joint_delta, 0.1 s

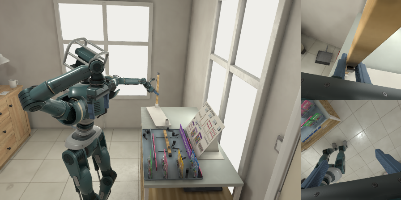R joints 166 57 -128 97 -50 115 -145, 333 -339 509, 1 0 -100, 0 -100 0, 110. L joints 113 117 -115 66 -77 37 -27, 253 831 171, 63 40 -66, 53 -85 0, 20. Torso joints 491. Base. Camera 825 -1091 933, -29 88 -38, 94 33 3

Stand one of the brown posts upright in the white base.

R498495501499502498502500 L530495451478526483472480 B500500500
